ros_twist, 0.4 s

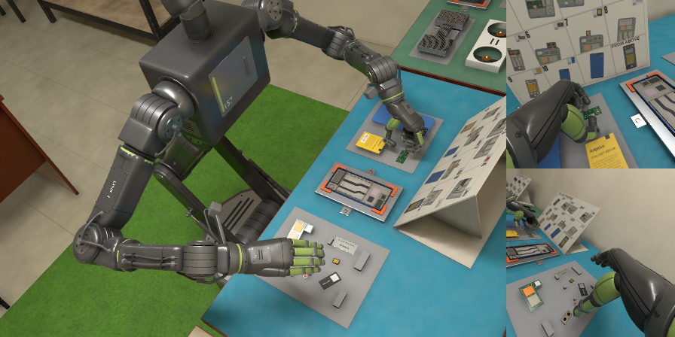R 429 -283 126, 15 46 -87, 82 43 38, 96, tips 15 -12 123, 21 106 124, 4 106 125, -13 107 122, -28 104 102. L 482 161 29, 0 -40 -92, -100 1 0, 14, tips 17 -26 106, 18 -67 108, 6 -43 74, -10 -41 66, -21 -39 60. Base. Camera 750 -620 1010, -47 43 -77, 81 56 -18

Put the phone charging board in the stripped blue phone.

right_twist: {linear: {x: 0.000, y: 0.000, z: 0.000}, angular: {x: 0.00, y: 0.00, z: 0.00}}
right_gripper: {position: 0.096}
right_thumb: {thumb_x: 0.000, thumb_y: 0.000, thumb_z: 0.000}
right_index: {index_x: 0.000, index_y: 0.000, index_z: 0.000}
right_middle: {middle_x: 0.000, middle_y: 0.000, middle_z: 0.000}
right_ring: {ring_x: 0.000, ring_y: 0.000, ring_z: 0.000}
right_little: {little_x: 0.000, little_y: 0.000, little_z: 0.000}
left_twist: {linear: {x: 0.003, y: -0.005, z: -0.015}, angular: {x: -0.01, y: 0.02, z: 0.01}}
left_gripper: {position: 0.013}
left_thumb: {thumb_x: -0.001, thumb_y: 0.001, thumb_z: 0.002}
left_index: {index_x: -0.003, index_y: -0.007, index_z: 0.002}
left_middle: {middle_x: 0.000, middle_y: -0.003, middle_z: 0.000}
left_ring: {ring_x: 0.000, ring_y: 0.000, ring_z: 0.002}
left_little: {little_x: -0.001, little_y: 0.000, little_z: 0.002}
cmd_vel: {linear: {x: 0.000, y: 0.000}, angular: {z: 0.000}}
